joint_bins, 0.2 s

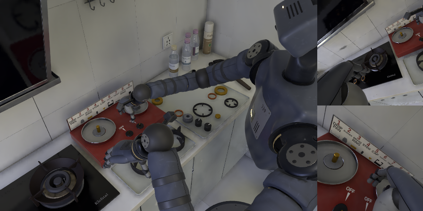R joints 37 33 -42 92 11 -91 76, 602 -288 136, 2 1 -100, 73 -69 1, 65, tips 15 7 124, 24 87 125, 6 87 125, -10 40 66, -21 39 60. L joints 63 46 -46 123 61 -91 38, 494 150 365, 0 0 -100, -91 41 0, 96, tips 15 12 123, 21 -106 124, 4 -106 125, -13 -107 122, -28 -104 102. Torso joints 803. Base. Camera 357 603 1026, 8 -73 -67, -100 -8 -3

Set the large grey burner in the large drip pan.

109 142 135 151 127 111 151 174 128 128 128 128 128 128 128 128 128 128 128 128 128 128 128 128 128 128 128 128 128 128 255 128 128 128 128 128 128 128 128 128 128 128 128 128 128 128 128 128 128 128
